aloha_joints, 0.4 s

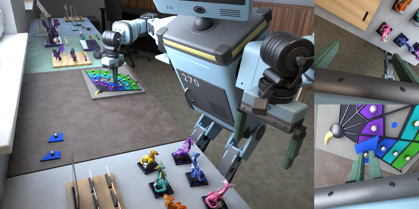R joints 115 116 -90 140 -91 85 -85, 244 -460 874, 0 2 -100, -94 -34 -1, 11. L joints 34 111 12 118 116 -94 30, 368 428 1049, 0 0 -100, 0 -100 0, 110. Torso joints 367. Base. Camera 834 655 1388, -55 -70 -46, -80 60 3
[0.598, 1.937, 0.204, 2.064, 2.028, -1.633, 0.531, 1.00, 2.000, 2.023, -1.571, 2.452, -1.594, 1.475, -1.484, 0.10, 0.367, 0.000, 0.000, 0.000]

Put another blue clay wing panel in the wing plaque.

[0.590, 1.938, 0.203, 2.065, 2.024, -1.627, 0.532, 1.00, 2.005, 2.247, -1.635, 2.398, -1.616, 1.436, -1.668, 0.07, 0.370, 0.000, 0.000, 0.000]
